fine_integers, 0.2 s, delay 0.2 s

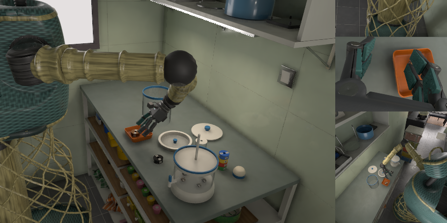R 523 -79 102, -66 11 -74, 16 99 0, 66. Base. Camera 162 -1319 884, 33 82 -47, 94 -33 7
52294,-7948,10151,-1950,-24045,-767,6646,0,0,0

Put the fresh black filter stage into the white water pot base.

54263,-18039,11216,-1925,-24031,-698,6647,-2,0,-2
